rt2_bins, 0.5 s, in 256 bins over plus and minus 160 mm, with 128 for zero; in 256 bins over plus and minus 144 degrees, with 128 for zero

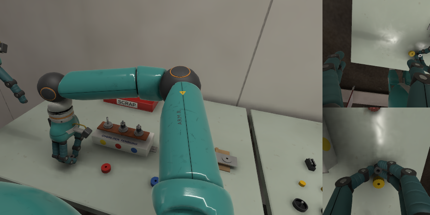R 392 103 21, 0 1 -100, -99 13 1, 6, tips 0 -11 145, 12 11 146, -12 12 147. L 430 318 180, 0 0 -100, 0 -100 0, 126, tips 0 75 145, 12 -74 147, -12 -74 147. Base. Camera 23 -199 482, 83 9 -55, 15 -99 6

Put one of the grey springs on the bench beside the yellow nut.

0 128 128 127 128 128 128 255 128 126 129 128 130 128 128 131 128 128 128 128 128 128 128 0 128 128 128 128 128 128 128 128 128 128 128 128
